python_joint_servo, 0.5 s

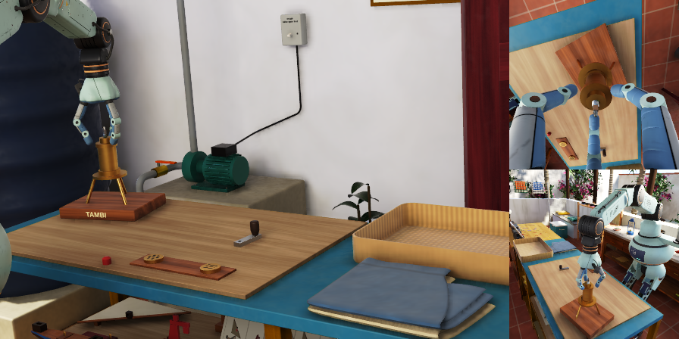R joints -21 59 46 -3 68 65, 620 245 881, 0 -1 -100, 73 -68 0, 58, tips 0 -37 147, 31 19 146, -32 19 147. Torso joints 274. Base. Camera -817 -1232 1244, 79 57 -23, 57 -82 -8
arm.servo_j([-0.368, 1.037, 0.804, -0.057, 1.179, 1.138])
arm.gripper.move(0.058)
arm.move_thumb(0.000, -0.037, 0.147)
arm.move_index(0.031, 0.019, 0.146)
arm.move_middle(-0.032, 0.019, 0.147)
torso.move(0.274)
base.move(0.000, 0.000, 0.000)

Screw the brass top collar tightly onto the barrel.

arm.servo_j([-0.367, 1.045, 0.794, -0.057, 1.180, 0.088])
arm.move_thumb(0.000, -0.037, 0.146)
arm.move_index(0.032, 0.019, 0.147)
arm.move_middle(-0.033, 0.019, 0.146)
